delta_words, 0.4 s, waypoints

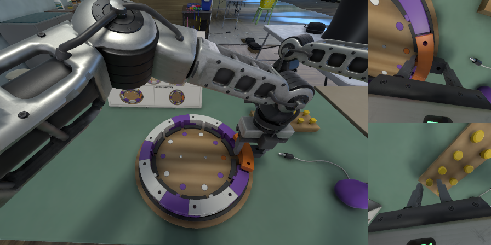R 308 348 411, 0 100 0, 81 0 -58, 35. L 195 361 221, 0 100 0, 100 0 -3, 64. Base. Head 2 47. Camera 417, 0 73 68, 100 0 0

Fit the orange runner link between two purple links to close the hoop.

R right 0 L left 4 down 12 tipaway 0 close 10 B500500500 E500500
